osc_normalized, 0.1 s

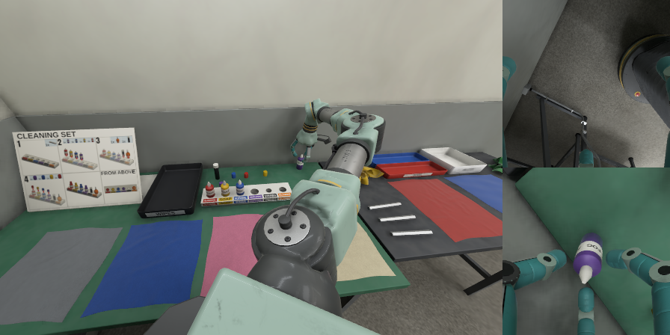R 75 -843 77, 6 -13 -99, 56 83 -7, 46, tips 0 -31 146, 27 16 146, -26 15 146. L 524 330 238, 0 0 -100, 0 -100 0, 142, tips 0 82 147, 71 -41 147, -71 -41 147. Base. Head -69 35. Camera 55 -84 518, 29 -76 -58, -93 -36 0

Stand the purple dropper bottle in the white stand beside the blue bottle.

[0.001, 0.000, -0.036, 0.000, 0.000, 0.000, 0.33, 0.000, 0.000, 0.000, 0.000, 0.000, 0.000, 0.000, 0.000, 0.000, 0.000, 0.000, 0.000, 0.000, 0.000, 0.000, -1.00, 0.000, 0.000, 0.000, 0.000, 0.000, 0.000, 0.000, 0.000, 0.000, 0.000, 0.000, 0.000, 0.000, 0.000]
